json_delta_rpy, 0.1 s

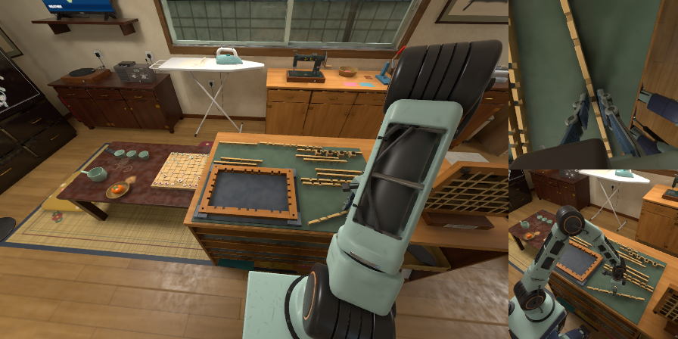R 395 -234 36, 0 0 -100, -93 -36 0, 20. Base. Head 5 48. Camera -1 142 695, 67 6 -74, 9 -100 0

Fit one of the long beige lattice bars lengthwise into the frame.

{}
